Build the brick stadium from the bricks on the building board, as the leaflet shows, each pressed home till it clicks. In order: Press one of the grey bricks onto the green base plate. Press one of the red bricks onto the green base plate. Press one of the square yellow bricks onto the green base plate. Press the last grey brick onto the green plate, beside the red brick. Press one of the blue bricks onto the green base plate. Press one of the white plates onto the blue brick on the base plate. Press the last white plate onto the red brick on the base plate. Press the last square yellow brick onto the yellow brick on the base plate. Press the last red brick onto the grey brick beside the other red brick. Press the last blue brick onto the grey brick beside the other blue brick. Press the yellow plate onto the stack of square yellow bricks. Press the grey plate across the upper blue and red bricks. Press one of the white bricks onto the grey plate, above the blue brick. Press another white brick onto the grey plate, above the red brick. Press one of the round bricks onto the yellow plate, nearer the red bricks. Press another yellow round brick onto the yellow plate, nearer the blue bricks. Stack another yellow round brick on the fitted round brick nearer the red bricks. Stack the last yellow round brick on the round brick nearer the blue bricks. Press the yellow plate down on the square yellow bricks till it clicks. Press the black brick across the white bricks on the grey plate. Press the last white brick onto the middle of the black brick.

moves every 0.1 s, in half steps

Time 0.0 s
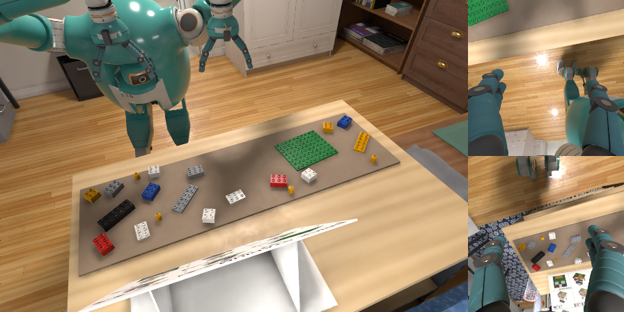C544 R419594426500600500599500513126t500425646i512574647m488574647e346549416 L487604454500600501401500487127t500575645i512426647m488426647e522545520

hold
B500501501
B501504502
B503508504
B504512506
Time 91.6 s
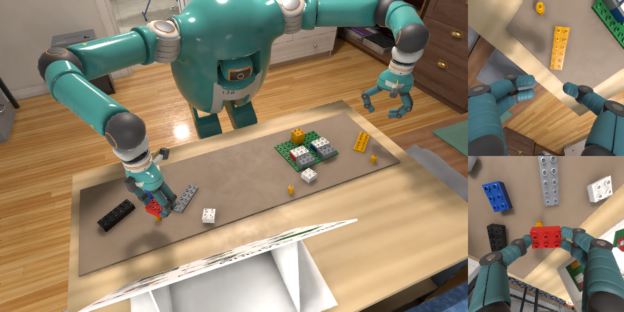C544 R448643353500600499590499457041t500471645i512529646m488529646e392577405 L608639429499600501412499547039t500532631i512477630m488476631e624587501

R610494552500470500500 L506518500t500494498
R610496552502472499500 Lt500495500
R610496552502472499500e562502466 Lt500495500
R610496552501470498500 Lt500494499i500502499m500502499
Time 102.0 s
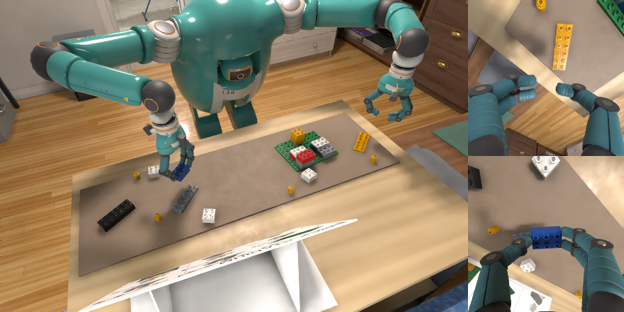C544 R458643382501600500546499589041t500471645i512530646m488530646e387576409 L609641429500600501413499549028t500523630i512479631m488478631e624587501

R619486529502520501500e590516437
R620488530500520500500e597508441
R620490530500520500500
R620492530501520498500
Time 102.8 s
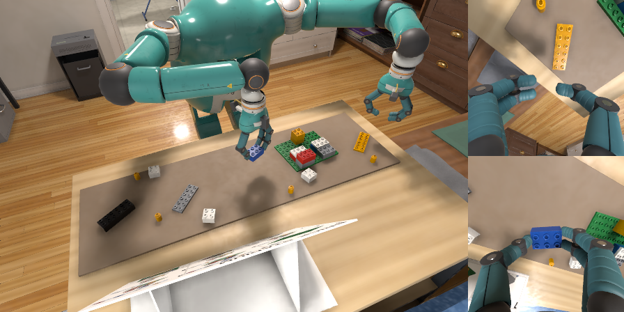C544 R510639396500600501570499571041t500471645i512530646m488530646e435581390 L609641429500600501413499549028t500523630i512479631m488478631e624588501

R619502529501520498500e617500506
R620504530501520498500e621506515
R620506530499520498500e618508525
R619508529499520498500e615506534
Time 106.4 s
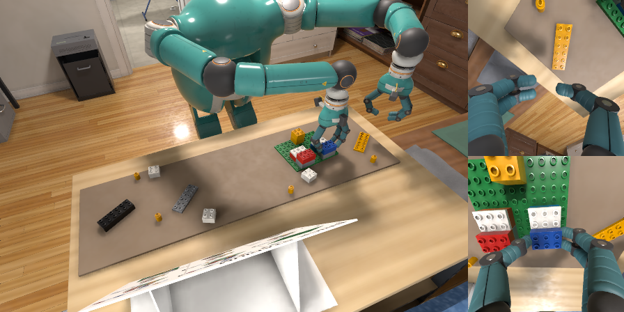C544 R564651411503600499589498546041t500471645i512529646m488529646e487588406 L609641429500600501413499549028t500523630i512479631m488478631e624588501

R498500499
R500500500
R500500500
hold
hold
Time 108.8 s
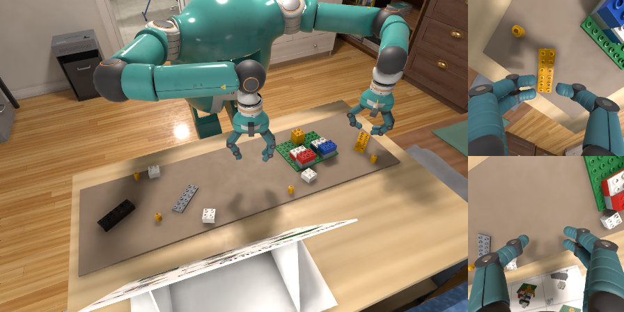C544 R502638388501600499600499497055t500464645i512536646m488536647e426578391 L596649423499600501413499549028t500523630i512479631m488478631e621593493

R391510459502526501500e403496523
R391512459502524501500e405494530
R393514461501524502500e412494534
R395516460499526502500
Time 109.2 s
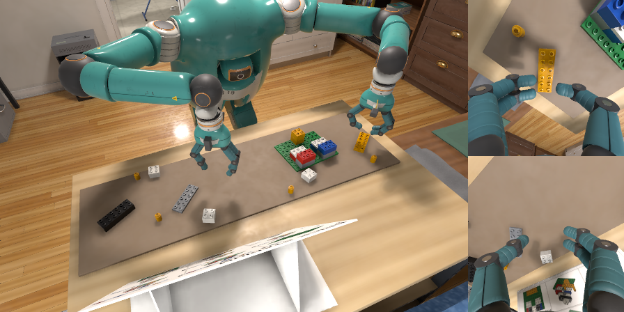C544 R479640379501600500598499478055t500464645i512536646m488536647e405577397 L596649423499600501413499549028t500523630i512479631m488478631e621593493

R399520461499524502500
R414524468500520500500
R435526474500516500500
R461528484500510500500
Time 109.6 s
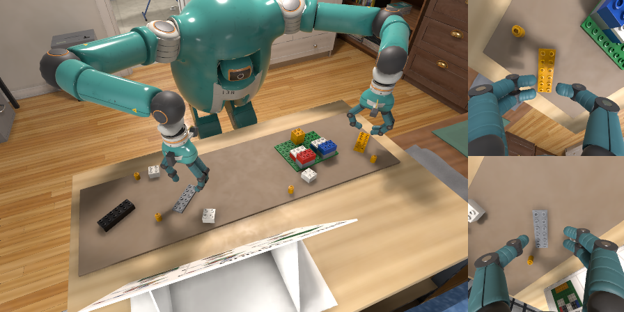C544 R461644372501600500593499464055t500464645i512536646m488536647e392577404 L596649423499600501413499549028t500523630i512479631m488478631e621593493

R483526493
R494516498
hold
hold
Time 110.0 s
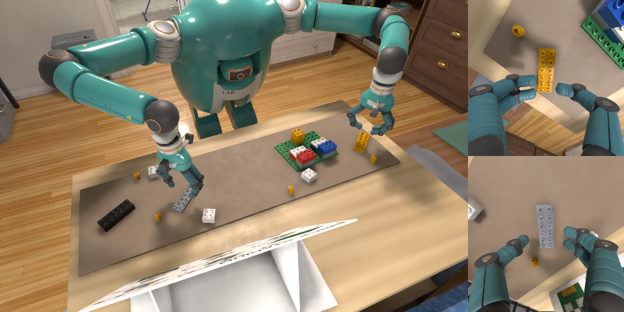C544 R457649371501600500592499462055t500464645i512536646m488536647e391578405 L596649423499600501413499549028t500523630i512479631m488478631e621593493

hold
L500516500499502498500
L501534498499502496500
L500544500
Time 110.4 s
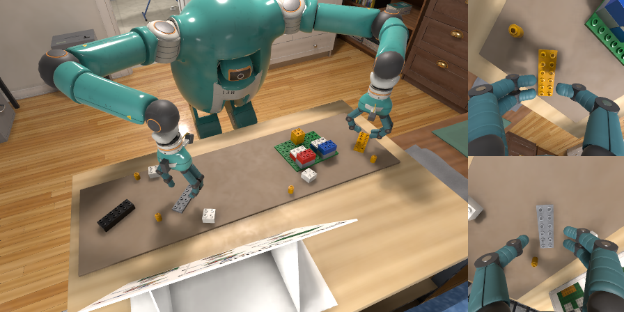C544 R458649371501600500592499462055t500464645i512536646m488536647e391578405 L596654423501600500413501550028t500523630i512479631m488478631e621594493

L500544500
L500536500
L500526500
L500514500
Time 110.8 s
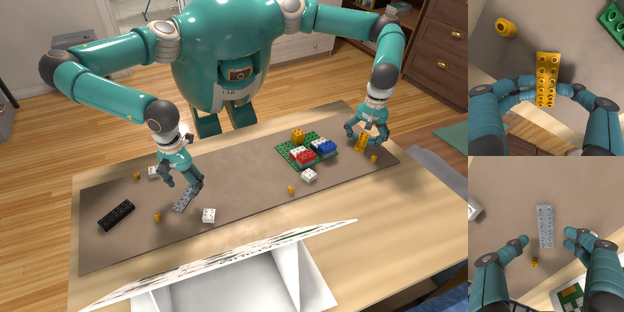C544 R458649371501600500592499462055t500464645i512536646m488536647e391578405 L596661423501600500413501550028t500523630i512479631m488478631e621598493

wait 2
L500500500
Rt500499500
Rt500494502i500506501m500506501
Rt500485504i500517503m500517503
Rt500470503i500530502m500530502
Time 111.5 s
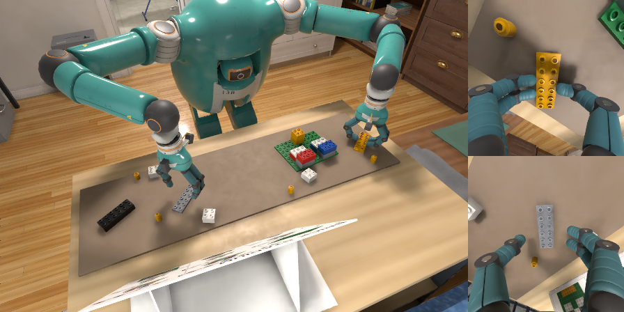C544 R458649371501600500592499462075t500454648i512546649m488546649e391578405 L596661423501600500413501550028t500523630i512479631m488478631e621598493

Rt500468499i500531499m500531499
Ri500520498m500520498
Rt500488496i500512497m500512497
Rt500495498
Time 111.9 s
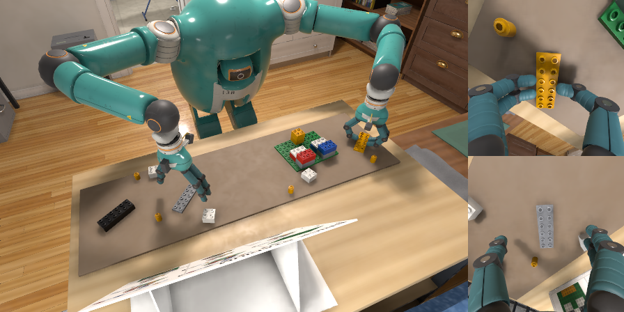C544 R458649371501600500592499462126t500426646i512572647m488572647e391578405 L596661423501600500413501550028t500523630i512479631m488478631e621598493

hold
Rt500499500
Rt500505500i500496500m500496500 Lt500495500i500504500m500504500
Rt500513500i500488500m500488500 Li500505500m500505500
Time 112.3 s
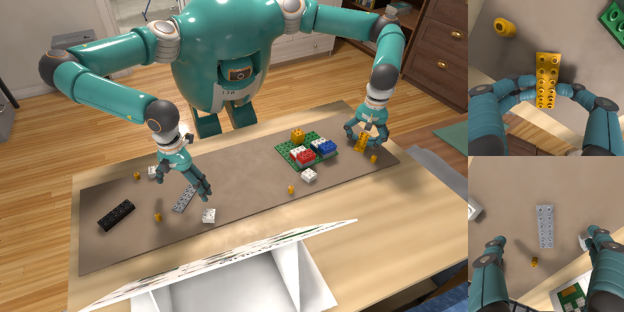C544 R458649371501600500592499462126t500428646i512571647m488571647e391578405 L596661423501600500413501550024t500521630i512480631m488480631e621598493

Ri500488500m500488500 L500502500t500495500i500505500m500505500
Rt500510500i500489500m500489500 Lt500497500i500505500m500505500
Rt500507500i500489500m500489500 Lt500502500i500501500m500501500
Rt500506500i500489500m500489500 Lt500499498i500502499m500502499
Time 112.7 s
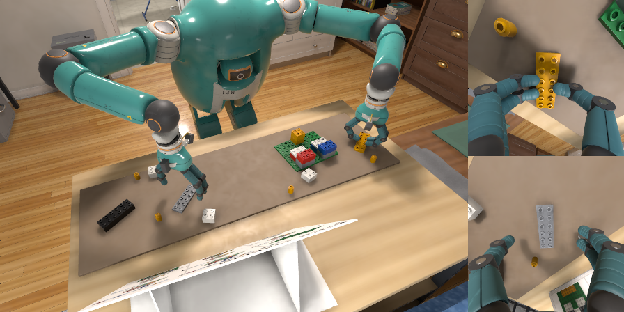C544 R458649371501600500592499462099t500441646i512556647m488556647e391578405 L596661423501600500413501550020t500519630i512483631m488483631e621598493

Rt500505500i500489500m500489500 Lt500497497i500503498m500503498
Rt500506500i500489499m500489499 Lt500498498
Rt500507500i500488494m500489494 Lt500496498i500504498m500503499
Rt500508500i500488490m500488490
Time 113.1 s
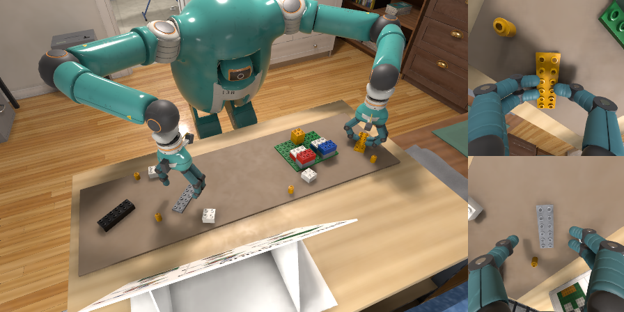C544 R458649371501600500592499462077t500448646i512541644m488542644e391578405 L596661423501600500413501550019t500519629i512483630m488484630e621598493

Rt500509499i500487485m500487485 L500496500i500504499
Rt500509496i500489489m500489489 L498476499500502500500
Rt500509492i500490493m500490493 L489452501500504500500
Rt500509489i500490498m500490498 L464438502500512500500t500497499i500503499
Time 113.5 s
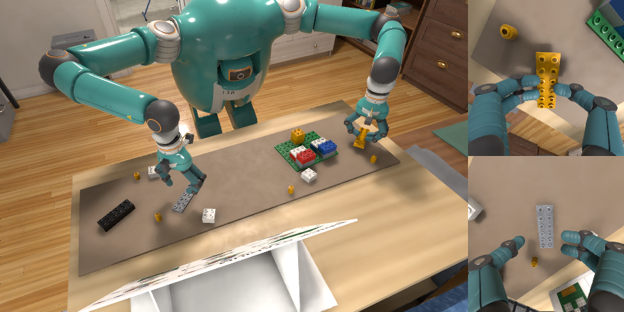C544 R458649371501600500592499462052t500459641i512528631m488528631e391578405 L594655423501600500414501552019t500519629i512484631m488484630e621596492

Rt500512487i500494499m500494499 L436438504500520500500
Rt500511491i500495500m500495500 L411448505500528500500
Rt500509495 L398460507500532500500
Rt500506499m500498500 L389472507500536500500e476492447
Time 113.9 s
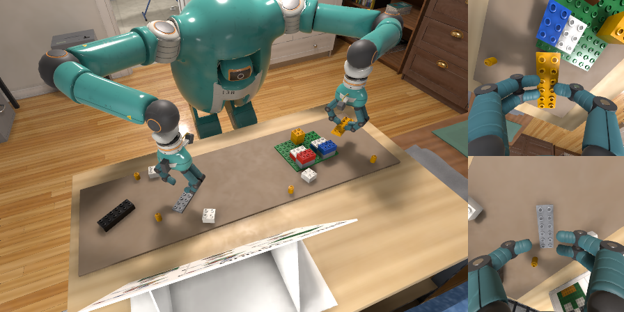C544 R458649371501600500592499462033t500472630i512522631m488522631e391578405 L575644425501600499428501569019t500519630i512484631m488484630e619593486

Rt500505500 L388482506500536500500
Rt500505500 L389490507500536500500
L396496506500534500500
L410504507500528500500
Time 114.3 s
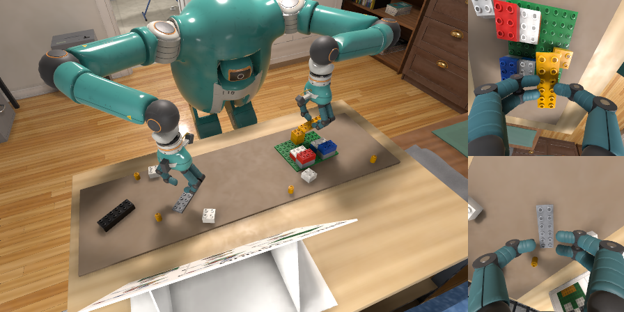C544 R458649371501600500592499462028t500477630i512522631m488522631e391578405 L551642426502600499448502585019t500519630i512484631m488484630e611594472

L430510504499522502500
L460520502499514502500
L483524501
L496518501
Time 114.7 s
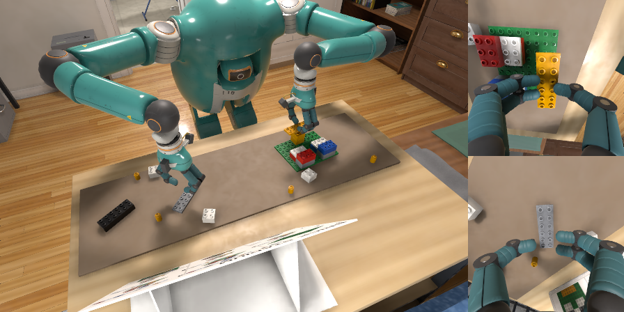C544 R458649371501600500592499462027t500477630i512522631m488522631e391578405 L544646426501600498455502589019t500519630i512484631m488484630e606597466

hold
hold
hold
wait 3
L500504500502504501500
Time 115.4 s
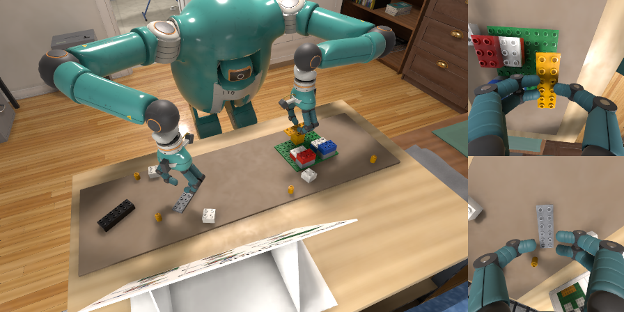C544 R458649371501600500592499462027t500477630i512522631m488522631e391578405 L544647426501600498455502589019t500519630i512484631m488484630e606597466

L500510500504506501500t500496498i500503498m500501500
L500510500
L501508498
L500506500
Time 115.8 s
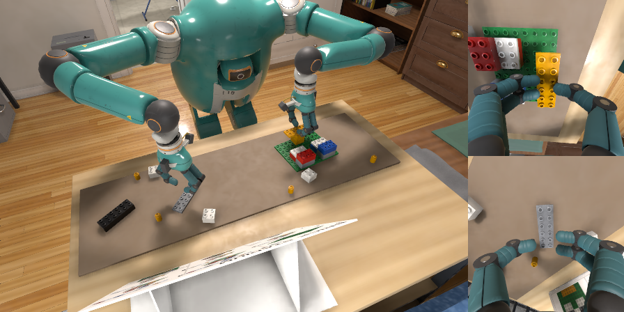C544 R458649371501600500592499462027t500477630i512522631m488522631e391578405 L544648426500600500457500591019t500519630i512484631m488484631e606598466

L500504500
L500504500
L500508500
L502512501
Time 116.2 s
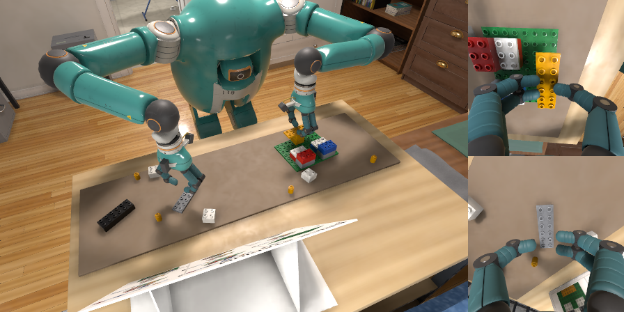C544 R458649371501600500592499462027t500477630i512522631m488522631e391578405 L544649426500600500457501590019t500519630i512484630m488484630e606598466

L502516501m500502500
L502520501t500495498i500504499
L502522501
L502524501m500504499
L502524501502500499500
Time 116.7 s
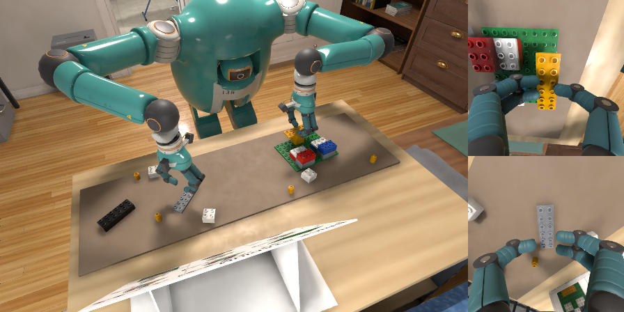C544 R457649371501600500592499462027t500477630i512522631m488522631e391578405 L544650426500600499458501591020t500520628i512484629m488484629e606599467

hold
hold
L501514502
L501506502
L501504502
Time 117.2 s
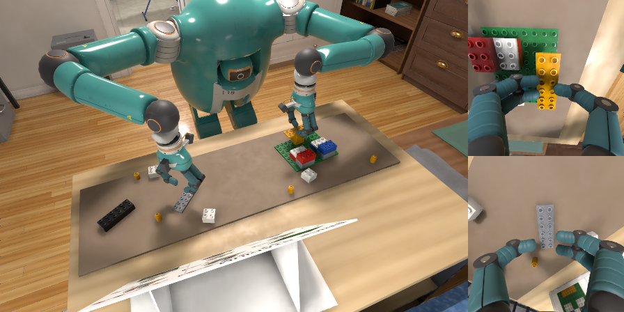C544 R458649371501600500592499462027t500477630i512522631m488522631e391578405 L544649426500600500458500591019t500520628i512484630m488484629e606599466

hold
hold
hold
L502502501
L502498501
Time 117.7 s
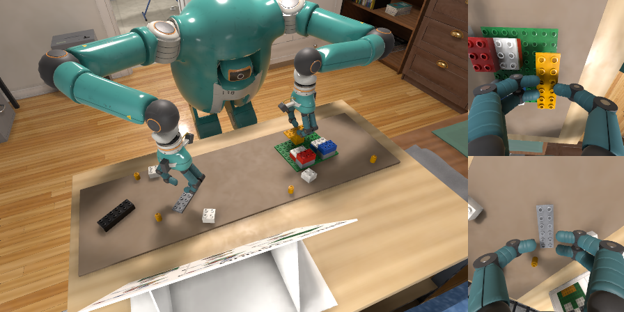C544 R458649371501600500592499462027t500477630i512522631m488522631e391578405 L544649426501600500458500591019t500519629i512483630m488484630e606599466

Li500505498
Lt500497498i500503498m500502499
L499502502
hold
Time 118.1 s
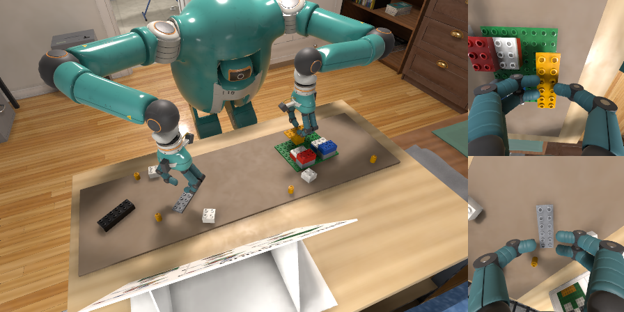C544 R458649371501600500592499462027t500477630i512522631m488522631e391578405 L544649426501600500458500591019t500519629i512484630m488484630e606599466

L500506500
L500508500
L500512500
L500516500t500496499i500504499m500503500
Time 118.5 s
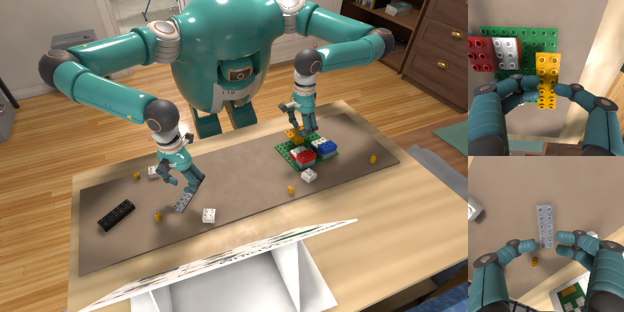C544 R458649371501600500592499462027t500477630i512522631m488522631e391578405 L544650426501600500458500591019t500520629i512484630m488484629e606599466

L499518502t500495499
L499518502
L500518500t500495498
L500520500t500495499
Lm500503500
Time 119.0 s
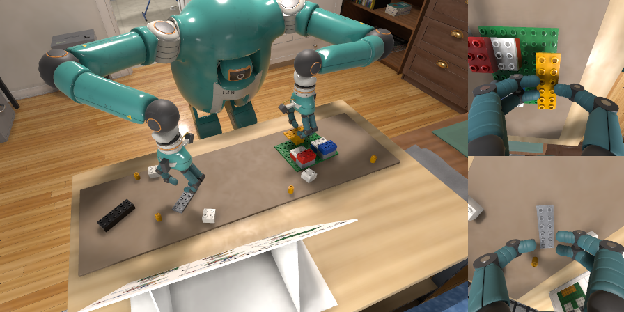C544 R458649371501600500592499462027t500477630i512522631m488522631e391578405 L544651426501600500458501591020t500520628i512484629m488484629e606599467

L499518502
L499510502
L499502502
L500500500
L500502500500500500500
hold
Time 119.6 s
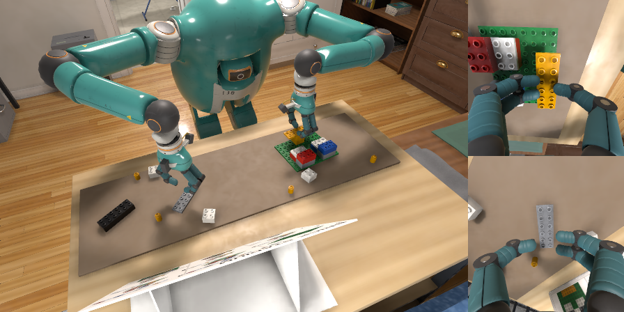C544 R458649371501600500592499462027t500477630i512522631m488522631e391578405 L544650426501600500458500591019t500519629i512483630m488484630e606599466

Lm500504499
R500504500 Lt500496498i500503499m500503499
R502518501499500502500 L500502500t500499500i500501500m500501500
R502534501 Lt500501500i500499500m500499500
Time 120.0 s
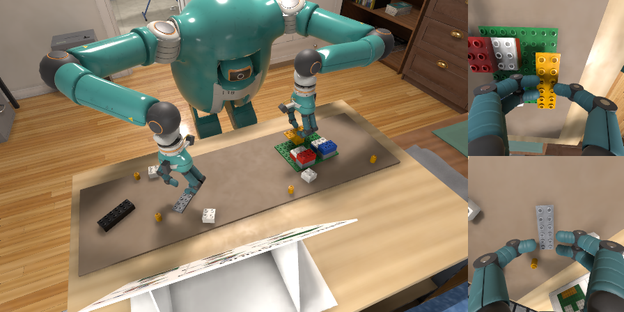C544 R458650371500600499592500462027t500477630i512522631m488522631e391579405 L544650426501600500458500591019t500519629i512483630m488484630e606599466

R502542501 Lt500502500i500498500m500498500
R498544499500502500500 L500498500t500504500i500496500m500496500
R501536498e504506495 L500484500
R500526500 L500468500t500502500i500497500
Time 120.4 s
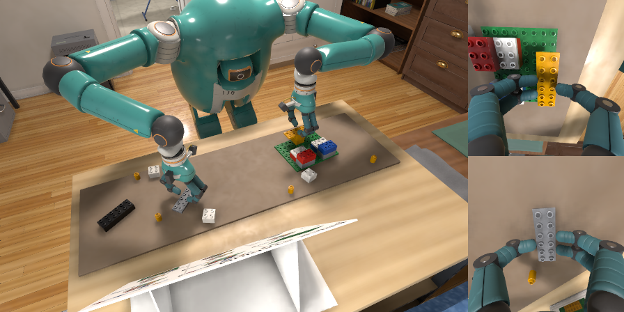C544 R458659371500600500592500461027t500477630i512522631m488522631e392582404 L544648426501600500458500591026t500523629i512480630m488480630e606598466

R500512500 L499466502m500498500
L499472502
R500502500 L500484500t500499500
hold
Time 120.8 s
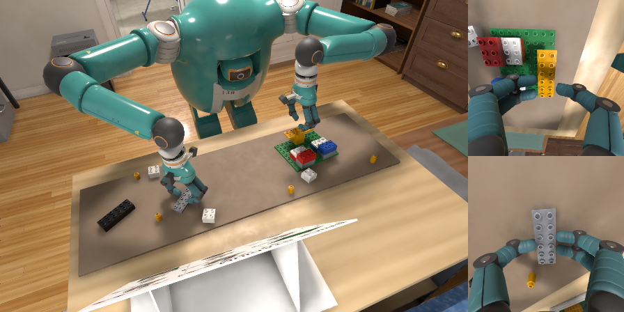C544 R458661371500600499592500461027t500477630i512522631m488522631e393582403 L544643427501600500458500591027t500523629i512479630m488479630e606595466

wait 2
Lt500502503i500498503m500498503
Lt500513511i500487511m500487511
Lt500530517i500468517m500468517
Lt500543514i500459514m500459514
